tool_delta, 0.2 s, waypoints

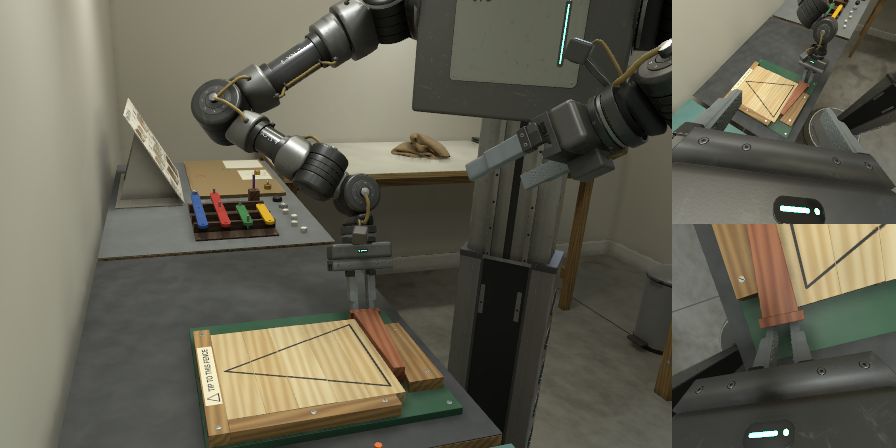R 65 471 930, 9 92 -37, -97 0 -23, 19. L 210 153 672, -62 58 53, 75 22 62, 110. Base. Camera 1361, 1 32 95, 100 -4 0

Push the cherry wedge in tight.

R512501501500506501500 L494498497500501500500 B500500501
